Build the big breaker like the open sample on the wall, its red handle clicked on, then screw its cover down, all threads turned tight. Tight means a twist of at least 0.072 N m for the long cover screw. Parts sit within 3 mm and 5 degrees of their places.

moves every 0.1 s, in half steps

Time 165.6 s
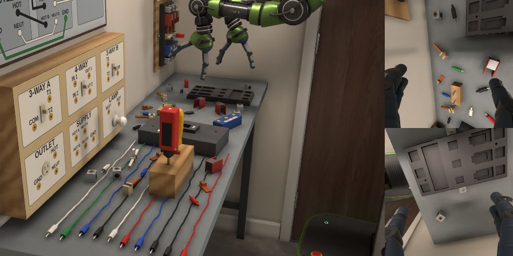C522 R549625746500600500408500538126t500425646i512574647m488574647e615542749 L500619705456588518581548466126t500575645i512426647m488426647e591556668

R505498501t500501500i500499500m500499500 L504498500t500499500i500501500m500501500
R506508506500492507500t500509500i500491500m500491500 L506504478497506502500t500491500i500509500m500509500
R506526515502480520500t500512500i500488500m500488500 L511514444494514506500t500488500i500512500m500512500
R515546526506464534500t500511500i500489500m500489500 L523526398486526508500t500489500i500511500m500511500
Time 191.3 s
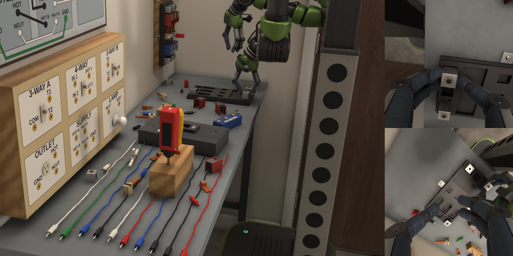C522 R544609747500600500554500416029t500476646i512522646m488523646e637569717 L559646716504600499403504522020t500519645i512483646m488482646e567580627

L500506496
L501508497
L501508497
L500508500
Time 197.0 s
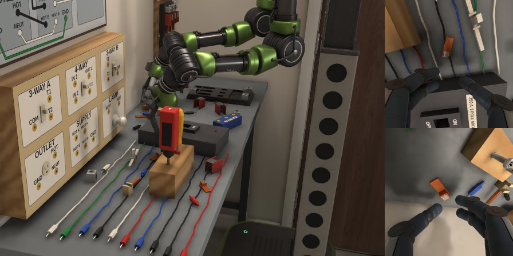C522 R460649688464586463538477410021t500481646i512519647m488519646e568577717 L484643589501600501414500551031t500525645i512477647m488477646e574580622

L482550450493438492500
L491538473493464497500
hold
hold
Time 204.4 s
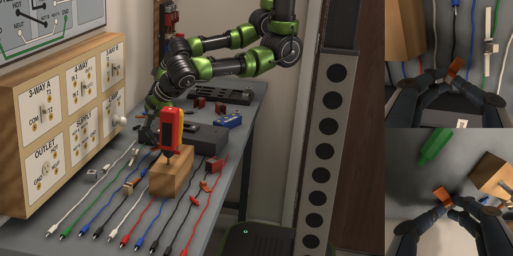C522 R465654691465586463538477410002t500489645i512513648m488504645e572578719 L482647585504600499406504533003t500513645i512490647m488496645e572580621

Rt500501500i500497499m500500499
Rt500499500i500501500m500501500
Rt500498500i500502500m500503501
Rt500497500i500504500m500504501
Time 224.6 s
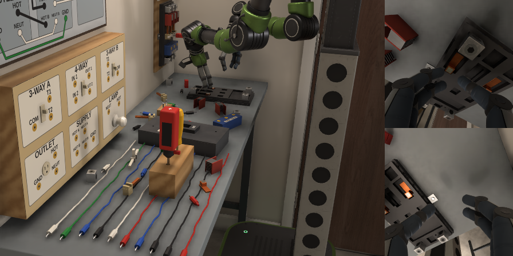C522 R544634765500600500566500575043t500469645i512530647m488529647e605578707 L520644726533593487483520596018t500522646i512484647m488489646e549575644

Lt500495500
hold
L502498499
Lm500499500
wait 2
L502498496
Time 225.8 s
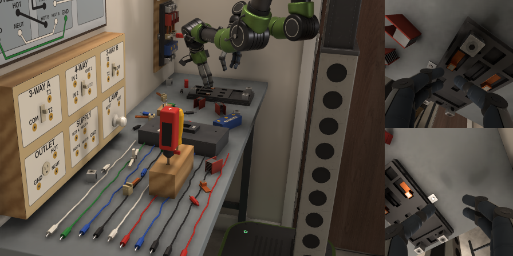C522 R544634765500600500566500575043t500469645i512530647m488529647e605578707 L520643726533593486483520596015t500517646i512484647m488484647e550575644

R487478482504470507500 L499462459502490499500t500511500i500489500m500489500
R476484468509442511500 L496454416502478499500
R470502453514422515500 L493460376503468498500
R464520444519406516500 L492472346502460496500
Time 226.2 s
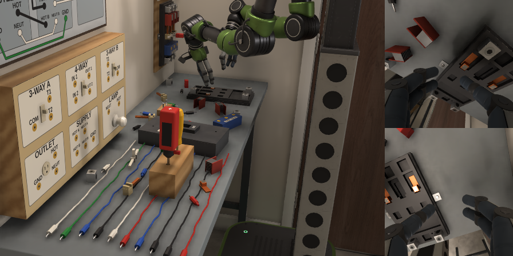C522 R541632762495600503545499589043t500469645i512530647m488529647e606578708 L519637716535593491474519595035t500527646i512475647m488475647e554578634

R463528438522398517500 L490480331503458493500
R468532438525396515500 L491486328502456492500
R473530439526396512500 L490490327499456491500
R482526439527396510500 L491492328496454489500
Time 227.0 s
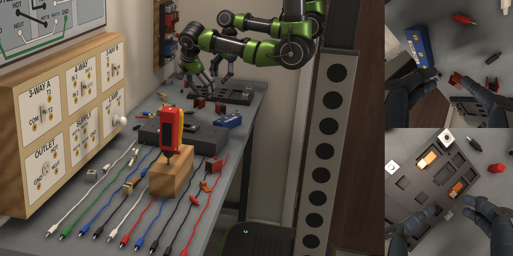C522 R533640742471595513437471572043t500469645i512530647m488529647e617577714 L515633661544589510431526567037t500528646i512473647m488473647e583579611

R510504438530396499500 L498500329477442486500
R512502439530396499500 L500500328475440485500
R515502440530396496500 L501500330473440486500
R516502441529396494500 L505502329472440489500
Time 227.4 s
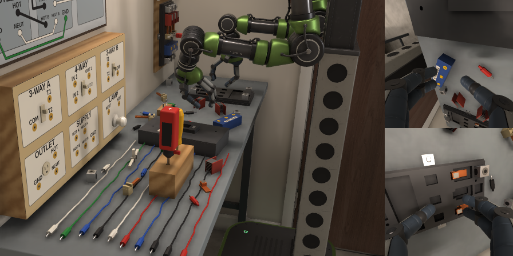C522 R534640732465593509409464519043t500469645i512530647m488529647e623575722 L515633633547587516416539537037t500528646i512473647m488473647e590577617

R515500442529396494500 L508504330473440493500
R516500441528396493500 L512506330473442498500
R515500440530398491500 L517508329473442502500
R515500440530398491500 L521512329473442509500
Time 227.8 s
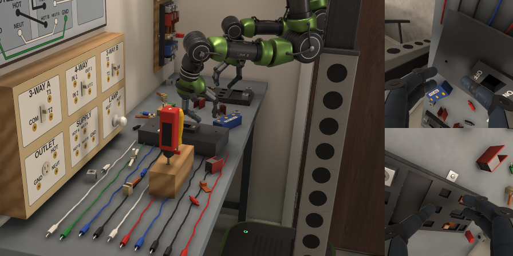C522 R537641722465594504414470458043t500469645i512530647m488529647e625575732 L516633606543588520410544502037t500528646i512473647m488473647e588577626

R515500440529398490500 L524514330473440516500
R516500437529396490500 L524518330474440523500
R516500437530396487500 L521522332474440527500
R515500435530396487500 L511526331478440529500
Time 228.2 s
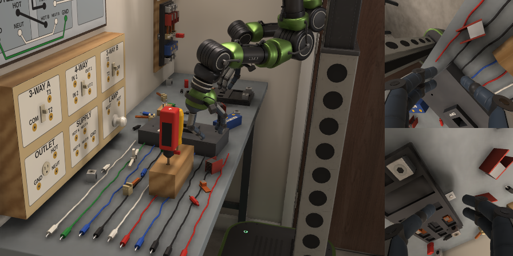C522 R539641712469595500452485413043t500469645i512530647m488529647e620575742 L519636578526594520412532465037t500528646i512473647m488473647e582578633

R515498435528398485500 L500532332482442529500
R515498435527398486500 L485538334489446528500
R514498433524396486500 L476544342495452526500
R516498432521396485500 L474546371498462520500
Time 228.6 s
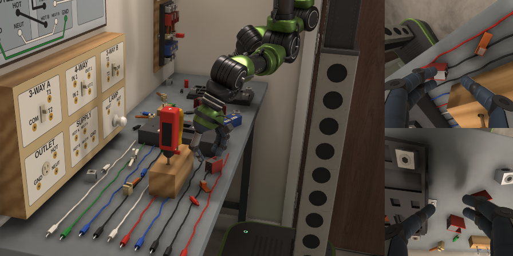C522 R542641701477597500509502400043t500469645i512530647m488529647e613576747 L517642552505598519423516438037t500528646i512473647m488473647e572580627

R514500433520394483500 L478546404499474514500
R515500435518394483500 L487534447501484509500
R514502438515394482500 L493518476
R515502440512394481500
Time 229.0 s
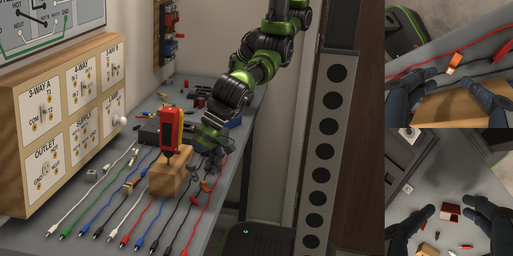C522 R544641689488599500564508424043t500469645i512530647m488529647e608576749 L514648540496598520431511429037t500528646i512473647m488473647e566581618

R514502438509394483500 L500498500
R514506438506394483500
R512512439502398485500
R511522449501414486500
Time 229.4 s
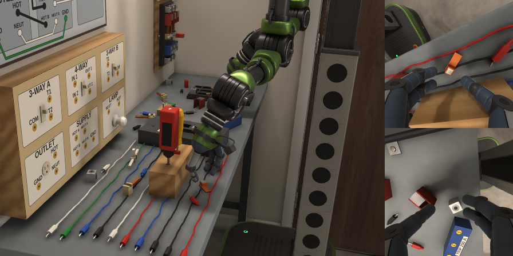C522 R546642679498600500597502474043t500469645i512530647m488529647e607576749 L514648540495598519431511428037t500528646i512473647m488473647e566581618

R508528463498436489500
R506524478499462494500
hold
hold
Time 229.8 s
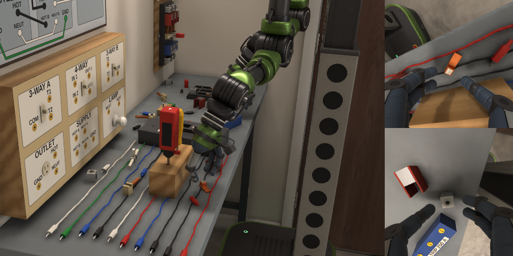C522 R547646674503600501600497503043t500469645i512530647m488529647e607577748 L514648540496598519431511428037t500528646i512473647m488473647e566581618

hold
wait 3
L499500503
hold
hold
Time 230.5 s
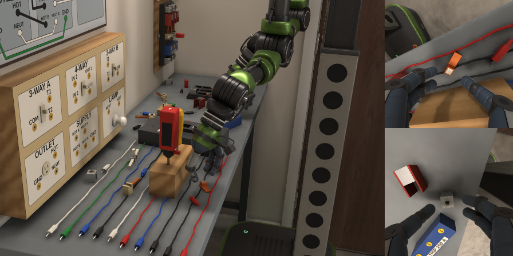C522 R547646674503600500600497504043t500469645i512530647m488529647e607577748 L514648540496598519431511428037t500528646i512473647m488473647e566581618

hold
hold
R500510500t500505500i500495500m500495500 L502510503500496500500t500494500i500506500m500505500
R500522500 L501522506500494500500
R498532501t500505500i500495500m500495500 L502532508500492500500t500494500i500506500m500505500
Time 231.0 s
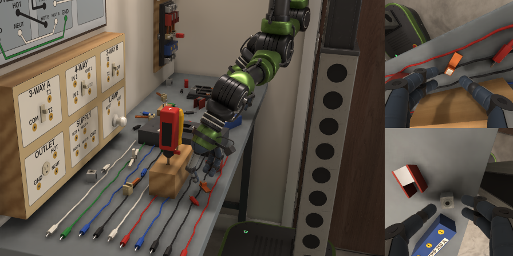C522 R547647674503600500600497504037t500473645i512527647m488526647e606577748 L514650540495598519432511427030t500524646i512477647m488476647e567581619

R501534502t500505500i500495500m500495500 L503532505t500494500i500506500m500505500
R501524502t500505500i500495500m500495500 L502524503t500494500i500506500m500505500
Rt500505500i500495500m500495500 Lt500494500i500506500m500505500
R501504502t500505500i500495500m500495500 Lt500494500i500506500m500505500
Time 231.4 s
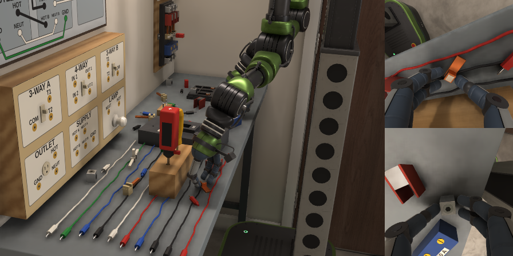C522 R547652674503600500600497503026t500478645i512521647m488521647e606577747 L514654541495598519434511426017t500517646i512483647m488482647e567581619

Rt500505500i500495500m500495500 Lt500494500i500506500m500505500
Rt500505500i500495500m500495500 Lt500494500i500506500m500505500
Rt500502499i500498499m500499499 Lt500499500i500502500m500505500
Rt500505498i500496498m500496498 Li500501499m500506500
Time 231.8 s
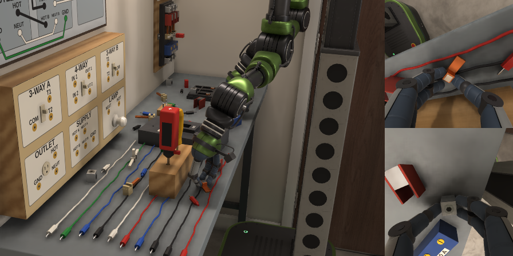C522 R547652674503600500600497503021t500481646i512519647m488519647e606577747 L514654541495598519434511426008t500513646i512487648m488487647e567580619

R501500502t500508496i500494497m500494497 Lt500500499m500506500
R501490502t500509497 Lm500506500
R501478502i500493498m500493498 Lt500498499i500502499m500501499
R503462501 Lt500494498i500505498m500502498
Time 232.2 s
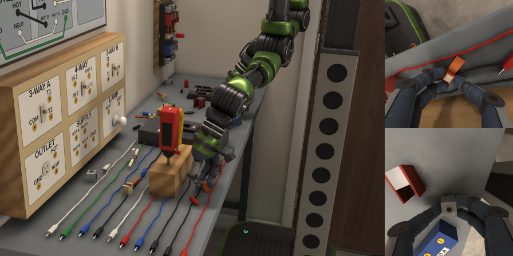C522 R547651674503600500600497504020t500482645i512518646m488518646e606577747 L514655541495598519434511426006t500513646i512487647m488493647e567581619

R503454501 L503496501t500491497i500507498m500503498
R502462499 L502488499t500490496i500509497m500505498
L502478499t500492497
L500462500i500511496
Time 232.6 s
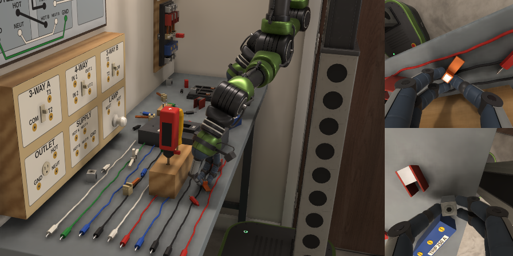C522 R547644674503600500600497504020t500482645i512518646m488518646e607576748 L514653541495598519434511426001t500510645i512486647m488497645e567581619

L501452502
R501498502 L501460502i500512496
hold
hold
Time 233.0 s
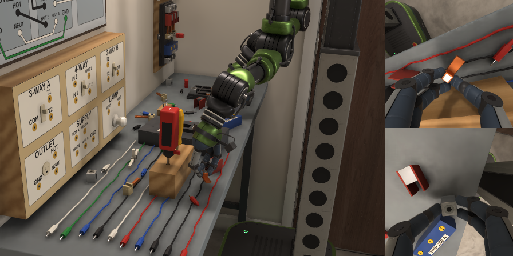C522 R547644674503600500600497504020t500482645i512518646m488518646e607576748 L514647541495598519434511426001t500510645i512486647m488497645e567580620

hold
hold
R503476510500502500500
R508454525499504498500
R519442568499510498500
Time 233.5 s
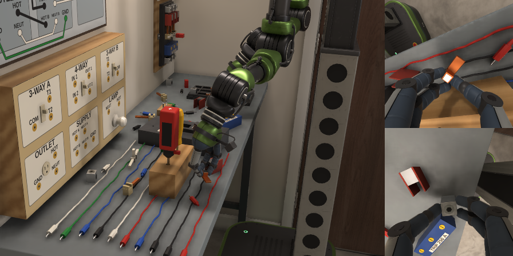C522 R547641675503600500600497503020t500482645i512518646m488518646e608576749 L514647541495598519434511426001t500510645i512487648m488497644e567580620

R531450610501516497500
R538466645502522496500
R543482658502522496500
R544494655502522496500
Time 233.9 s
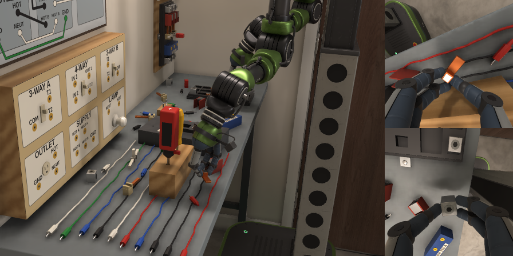C522 R552635695505600500600495492020t500482645i512518646m488518646e622569760 L514647541495598519434511426001t500510645i512487648m488497644e567580620

R544502648502522499500
R538510626503520501500
R534520603503516501500
R529526583501514502500
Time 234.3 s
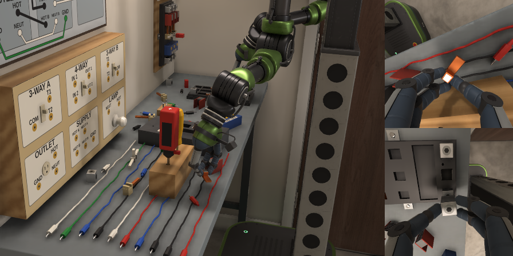C522 R559636717506600500598494481020t500482645i512518646m488518646e647558753 L514647541495598519434511426001t500510645i512487648m488497644e567580620

R521540567501510502500
R514556547502508503500
R506554526
R503536512501502502500
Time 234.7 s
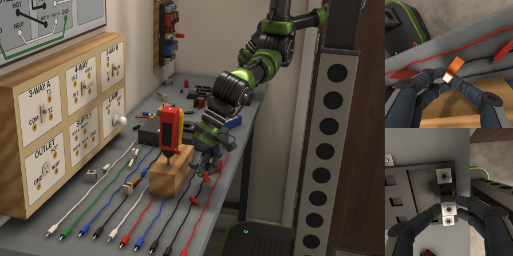C522 R562644726505600500597495476020t500482645i512518646m488518646e656556734 L514647541495598519434511426001t500510645i512487648m488497644e567580620

Lt500494498i500512495
hold
hold
hold
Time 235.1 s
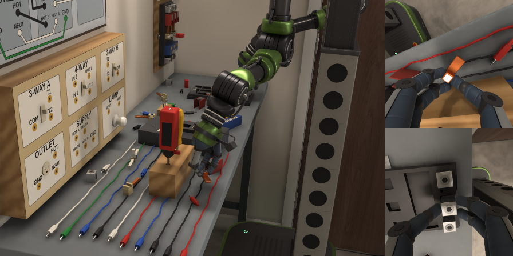C522 R562646727505600500597496476020t500482645i512518646m488518646e656556733 L514647541495598519434511426001t500511645i512487647m488497644e567580620

hold
R500500500
R497502499
R497504499
R498506501
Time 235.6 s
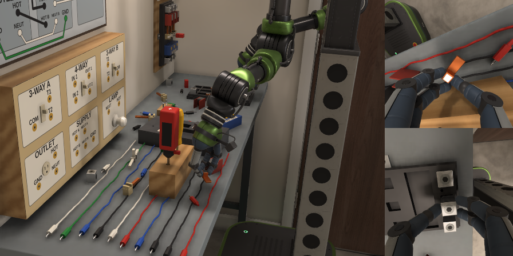C522 R562646727505600500597496476020t500482645i512518646m488518646e655556733 L514647541495598519434511426001t500511645i512487647m488497644e567580620

R500508500
R500508500
R500510500
R501510502
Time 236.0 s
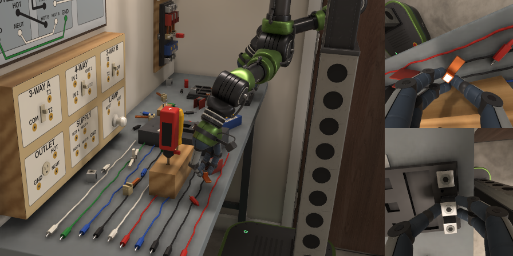C522 R562647727504600500597496476019t500481645i512518646m488518646e655557733 L514647541495598519434511426001t500511645i512487647m488497644e567580620

R501498502
hold
hold
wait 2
R500500500
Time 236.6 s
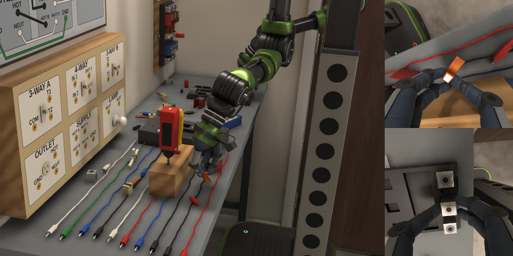C522 R562647727505600500597496476020t500481645i512518646m488518646e655557733 L514647541495598519434511426001t500511645i512487647m488497644e567581620

R500498500
R500496500
R500496500501500502500
R500496500503502505500
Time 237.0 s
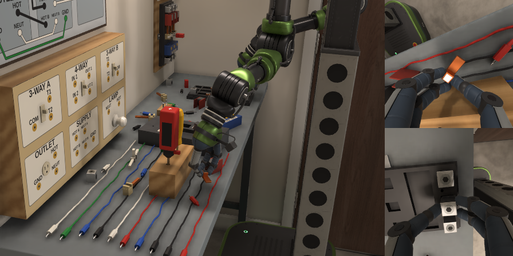C522 R562646727504600501597496476020t500481645i512518646m488518646e655557733 L514647541495598519434511426001t500511645i512487647m488497644e567580620

R499498498505502509500
R497498499505500509500
R498502501
R498504501502500503500
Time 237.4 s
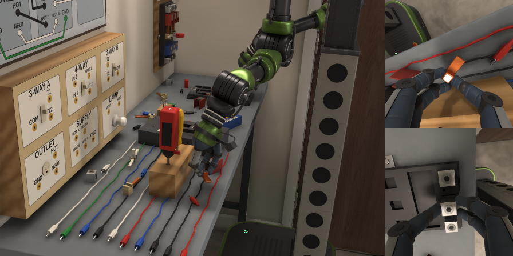C522 R561646727500600503597501475020t500481645i512518646m488518646e654556741 L514647541495598519434511426001t500511645i512487647m488497644e567580620

R500508500
R502510499
R502510499
R501510502
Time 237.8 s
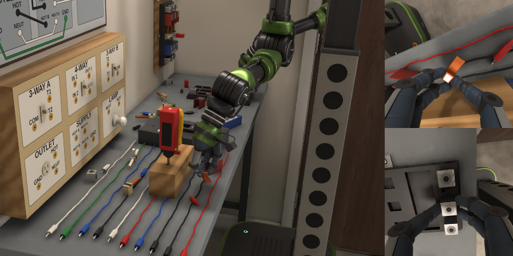C522 R561648726500600504597501475020t500481645i512518646m488518646e653556743 L514647541495598519434511426001t500511645i512487647m488497644e567580620

R501508502
hold
R500502500
Lt500494498i500513494
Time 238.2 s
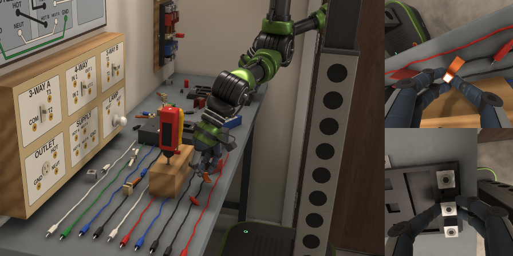C522 R561649726500600504597501475020t500481645i512518646m488518646e653556743 L514647541495598519434511426001t500511645i512487647m488497644e567580620

hold
hold
Rt500504499i500497499m500497499 L505480516500506500500
R500502500t500499500i500499500m500499500 L511462538499512498500
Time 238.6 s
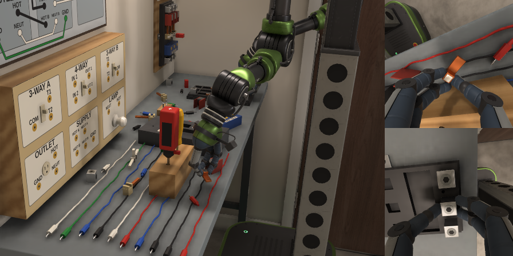C522 R561649726500600504597501475020t500481645i512518646m488519646e653556743 L514646542495598519433511427001t500511646i512488647m488498644e567580620

Rt500498500i500502500m500502500 L519450579498526497500
Rt500497500i500503500m500503500 L525450616500540493500i500511495
Rt500497500i500504500m500504500 L522458645505554485500
R501498502t500492500i500508500m500508500 L513464658508560479500
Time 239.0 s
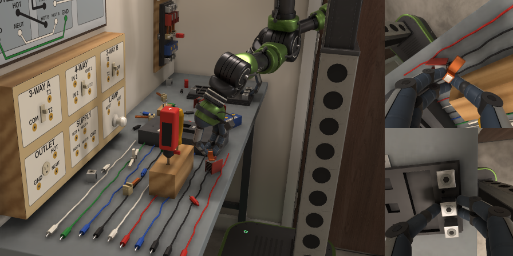C522 R561649726499600504597501475027t500478645i512522647m488522646e653556743 L518638560504598519419515444001t500511646i512488647m488498644e574579631

R500490500t500490500i500510500m500510500 L500474663514564473500
R500478500 L491478664519566470500
R499466498t500495500 L485484665521566469500
R500458500 L483488666523564472500
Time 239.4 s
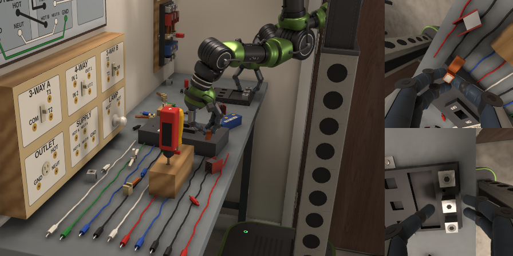C522 R561645727499600504597501475045t500468645i512530647m488531646e654556743 L517634587528593522408533479001t500511646i512488647m488498644e584577633

R502466499 L483490666523560477500
R502480499 L486494667524558481500
L489496669523558488500
L492500670524558493500
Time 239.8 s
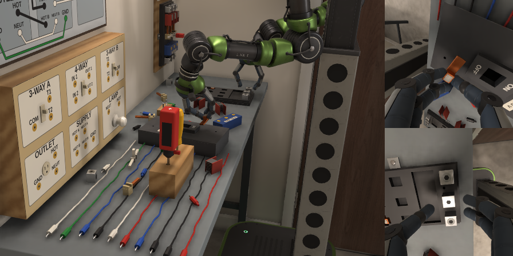C522 R561642726500600504597501475046t500468645i512531647m488531646e655554744 L515633615545587519411543514001t500511646i512488646m488498644e589577625

L495502671525558499500
L499504670527558502500
L504506670526558505500
R500500500 L507508671526558508500
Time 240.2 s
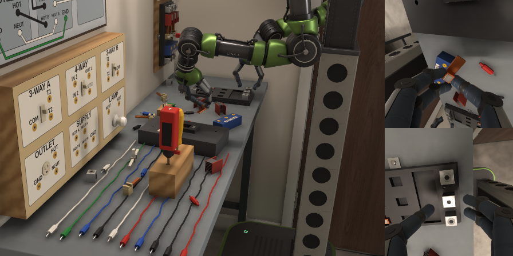C522 R561642726500600504597501475046t500468645i512531647m488531646e655554744 L515634642550585514421538548001t500511646i512488646m488498644e588578616

L509508672524556509500
L509508672523554507500
L509510672520552507500
L510510673517550506500
